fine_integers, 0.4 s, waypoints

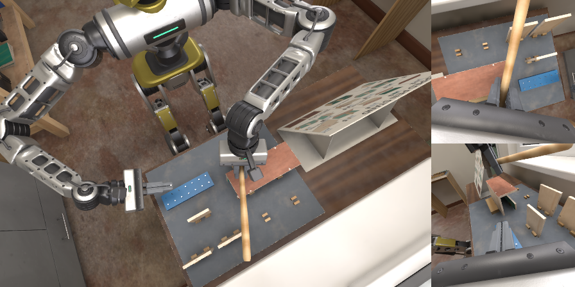R 444 -194 159, 27 87 -42, 96 -29 0, 1. L 520 6 204, 28 -15 -95, -45 -89 1, 12. Base. Camera 621 -86 806, -33 11 -94, 47 88 -6
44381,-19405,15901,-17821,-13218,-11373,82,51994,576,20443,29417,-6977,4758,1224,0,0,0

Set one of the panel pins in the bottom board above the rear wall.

48044,-4490,15702,-16865,-14006,-10700,0,51979,588,20501,29408,-6976,4764,0,4,-7,-4
